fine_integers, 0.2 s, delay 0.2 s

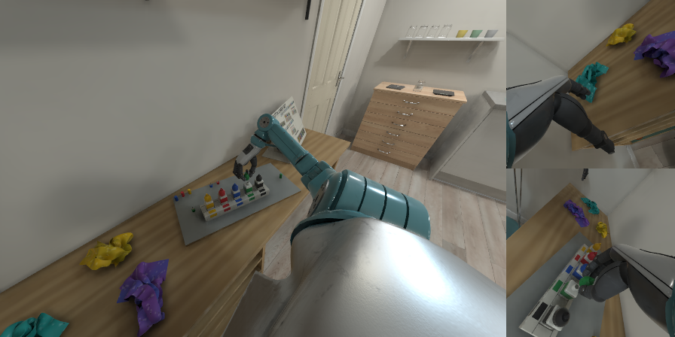R 403 -522 917, 1 0 -100, 52 86 0, 18, tips 15 29 124, 24 61 125, 6 64 125. L 374 179 914, -6 0 -100, -100 0 6, 96, tips 15 12 123, 21 -106 124, 4 -106 125. Base. Head -60 38. Camera 113 -75 1370, 39 -68 -61, -87 -50 0
40268,-52216,91694,8437,30215,42,1815,1518,2929,12425,2416,6080,12538,644,6407,12532,37362,17887,91396,21896,-21910,-678,9600,1514,1198,12310,2122,-10567,12424,412,-10621,12530,0,0,0,-10484,6619

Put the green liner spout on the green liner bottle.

40060,-52495,90220,8301,30263,-54,354,1532,3372,12326,2315,5880,12538,613,6040,12450,37376,17876,91407,21899,-21912,-683,9600,1513,1198,12310,2122,-10567,12424,412,-10621,12529,-6,-20,-1,-10481,6619
